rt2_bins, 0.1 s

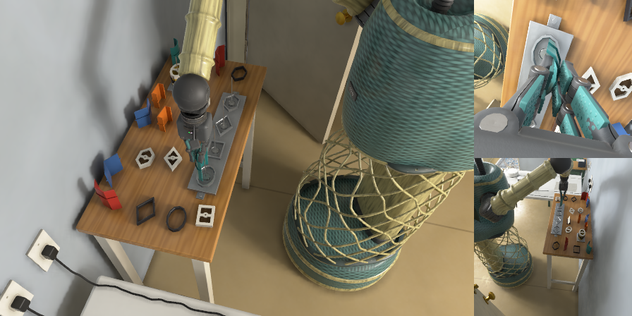R 664 93 973, 0 0 -100, 93 -37 0, 10. Base. Camera 663 744 1811, -10 -59 -80, -99 15 1

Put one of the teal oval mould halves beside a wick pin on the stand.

0 128 128 126 128 128 127 239 128 128 128
